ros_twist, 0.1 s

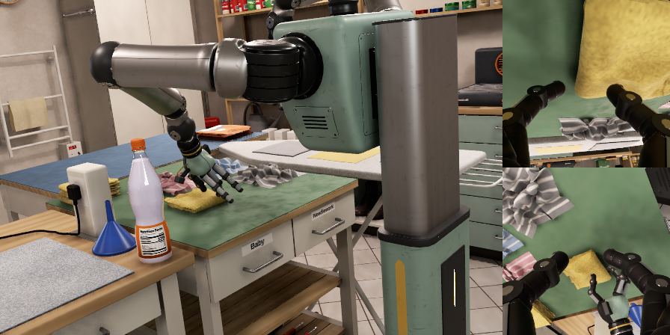R 441 -211 1143, 15 -1 -99, -86 50 -14, 34, tips 0 -27 145, 23 103 129, 0 25 146, -23 103 129. L 557 -4 917, 13 -44 -89, 99 5 12, 41, tips 0 30 145, 23 -103 129, 0 -29 147, -23 -103 129. Base. Camera -607 1011 1347, 68 -70 -24, -73 -67 -10

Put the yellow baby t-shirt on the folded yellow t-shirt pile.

right_twist: {linear: {x: 0.000, y: 0.000, z: 0.000}, angular: {x: 0.00, y: 0.00, z: 0.00}}
right_gripper: {position: 0.034}
right_thumb: {thumb_x: 0.000, thumb_y: 0.000, thumb_z: 0.000}
right_index: {index_x: 0.000, index_y: 0.000, index_z: 0.000}
right_middle: {middle_x: 0.000, middle_y: 0.000, middle_z: 0.000}
right_ring: {ring_x: 0.000, ring_y: 0.000, ring_z: 0.000}
left_twist: {linear: {x: 0.001, y: -0.003, z: -0.019}, angular: {x: -0.33, y: 0.03, z: -0.04}}
left_gripper: {position: 0.041}
left_thumb: {thumb_x: 0.000, thumb_y: 0.000, thumb_z: 0.000}
left_index: {index_x: 0.000, index_y: 0.000, index_z: 0.000}
left_middle: {middle_x: 0.000, middle_y: 0.000, middle_z: 0.000}
left_ring: {ring_x: 0.000, ring_y: 0.000, ring_z: 0.000}
cmd_vel: {linear: {x: 0.000, y: 0.000}, angular: {z: 0.00}}
